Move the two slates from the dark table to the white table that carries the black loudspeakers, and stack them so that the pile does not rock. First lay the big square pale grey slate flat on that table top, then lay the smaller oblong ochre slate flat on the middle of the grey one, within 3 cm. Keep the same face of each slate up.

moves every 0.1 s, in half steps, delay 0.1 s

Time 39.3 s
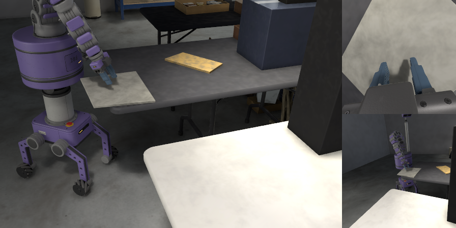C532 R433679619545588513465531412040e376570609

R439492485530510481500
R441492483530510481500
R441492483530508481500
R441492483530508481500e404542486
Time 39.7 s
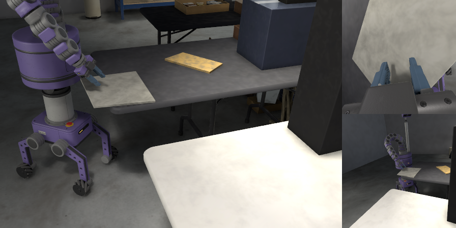C532 R422678616558577526465552423040e354578603

R441492486530510481500
R442494485528510482500
R446494486528508482500e451534484
R456500486530508481500e472536471
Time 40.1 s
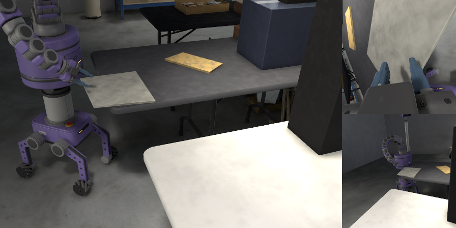C532 R409677612570561536468573439040e334588601

R467508490530508481500e482548472
R480516493530510481500e492560475
R489524498530510481500e505570473
R496530499527510481500e512576474
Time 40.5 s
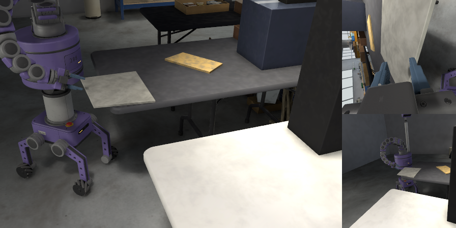C532 R403679610581541543477588460040e328598596

R496530499527510481500e515580476
R496530499530510481500e521586479
R496528499530510481500
R496528499527508481500
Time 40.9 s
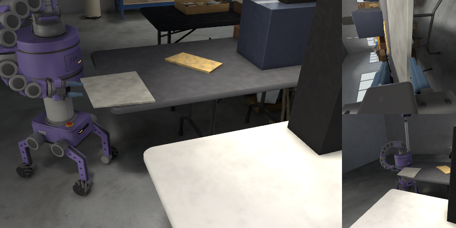C532 R402686609588519543488598482040e332615591

R496526499523508483500
R496520499517508486500
R496512502513506490500
R499504502507502495500e498524493
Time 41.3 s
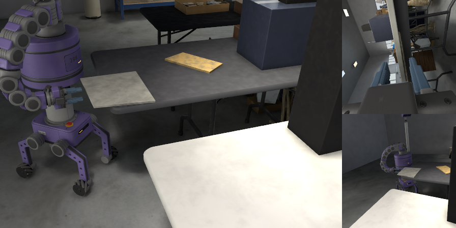C532 R401691609592501539499600498040e336632590

hold
hold
hold
hold
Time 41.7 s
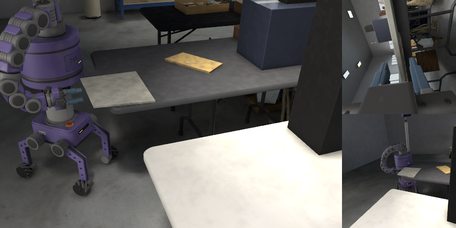C532 R401692609592500539500600500040e336635589

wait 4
R515498510500500500490
R533498517
R549498523
R556496527e528502492
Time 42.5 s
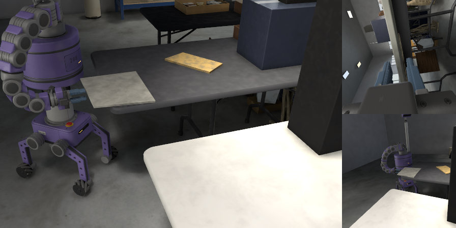C532 R406693611592500539500600500030e338635589

R562496529e535502493
R559496527
R551494523
R532498515
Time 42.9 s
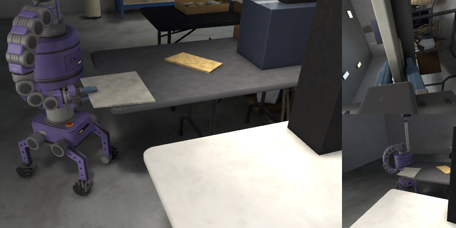C532 R419692617592499539500600500030e347636589

R515498507
R505498504
R500496503500502500500
R499496502502502501470
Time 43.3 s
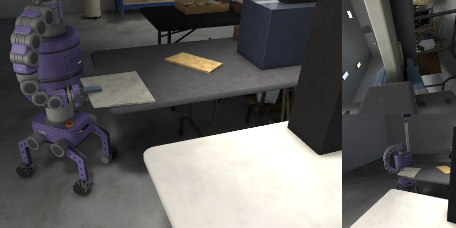C532 R422692618592500539500600500030e351636589

hold
hold
hold
hold
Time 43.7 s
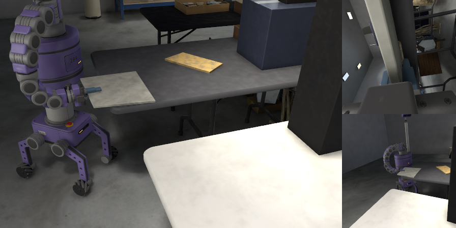C532 R422692618592500538500600501016e350635589

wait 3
R500486503498500506500
R503470503494500513500
R503452503492500522500
R503442503491500529500
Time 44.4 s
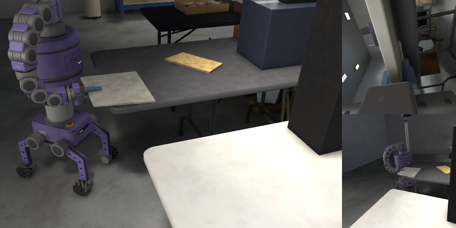C532 R423690618592504538496600499016e348631589

R506436502490498531500
R507434504488498532500
R510436506488498532500
R513436506488500532500
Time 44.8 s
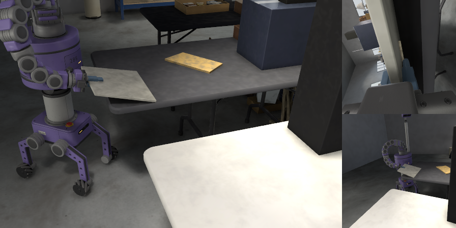C532 R425678618589526537476597492016e344608592

R518438507490500533500
R519440508488500535500
R521442510488498532500
R522438511488500532500e586376547
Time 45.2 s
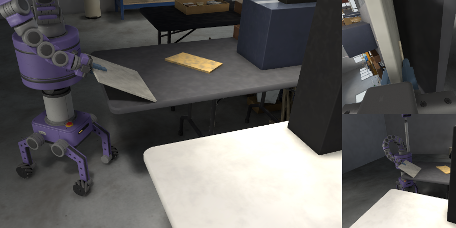C532 R429666620581548534454588485016e350583598

R526440512487500534500e604376557
R532444512488500532500e611388567
R537452516490500531500e612408575
R537454516489500528500e616420583
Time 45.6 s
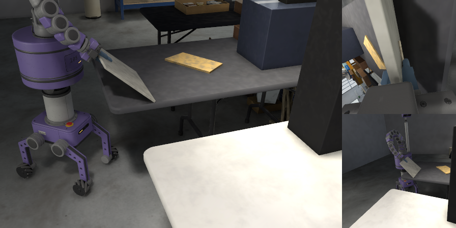C532 R436655622566569530435573478016e369557610

R531462513490500523500e596442575
R522472511494500516500e568464556
R509484505496500507500
R500490503
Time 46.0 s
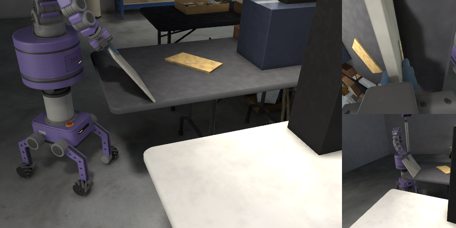C532 R443648624553581526423558473016e389543626

hold
hold
R494478500
R489464498
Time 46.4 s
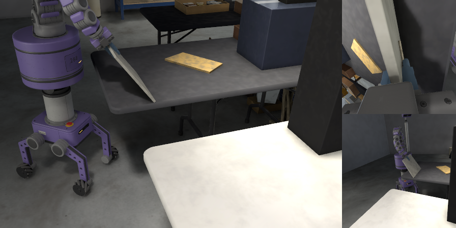C532 R443648625552581525423558473016e390543627

R486448498
R485440495
R490444494
R490448497
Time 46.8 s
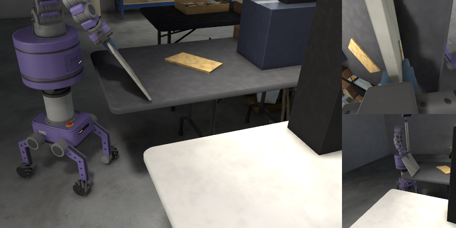C532 R440642624548584525420554472016e391537633

R493462499
hold
hold
R500482503506500490500
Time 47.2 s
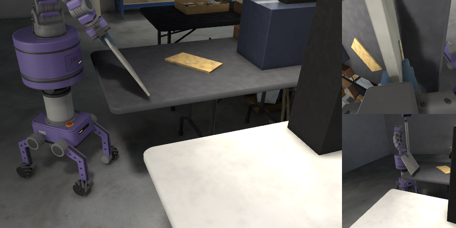C532 R439637623549584523421554472016e389534636

R497484503508500488500
R497484500
hold
R499482504505498491500
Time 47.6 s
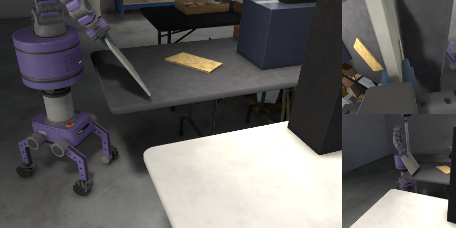C532 R439637623551583524421556473016e387534634

B502498500
R497484500 B507493500
R496482502503500490500 B512486500
B517480500
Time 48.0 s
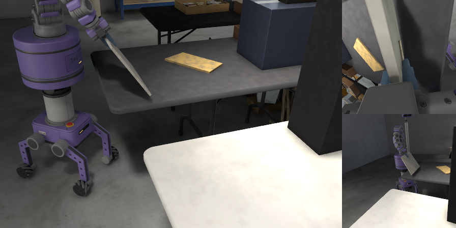C532 R440637622551583524422556473016e388534633

B522475500
B526470500
B530466500
B533462500
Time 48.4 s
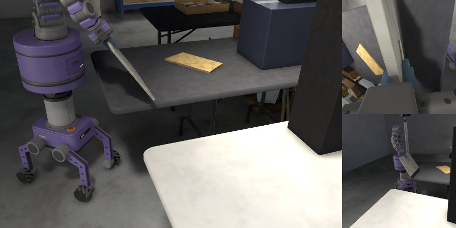C532 R445637609551583525422556473016e392535619

B537458500
R497484497503502490500 B540455500
B542452501
R497484500 B544450501
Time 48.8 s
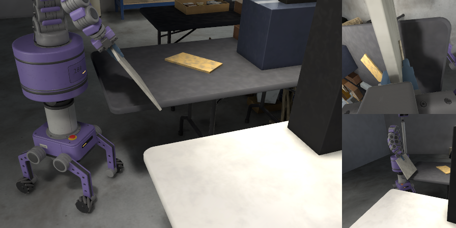C532 R453637586551582524422556473016e400535596

R496484502505498491500 B546448500
B546447500
B547446500
B547446500
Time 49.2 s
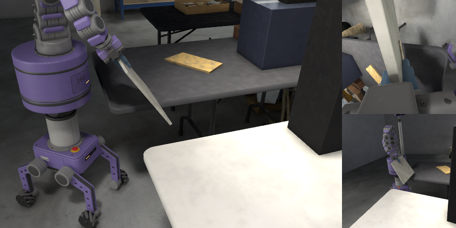C532 R463637558551582524422557473016e410535568

B546447500
B545448500
B544450500
B542453500
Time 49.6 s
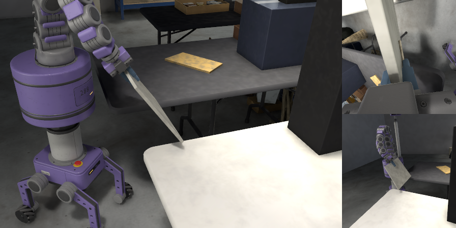C532 R473637528551582524422557473016e420535539

B539456500
B536460500
B532463500
B528467500
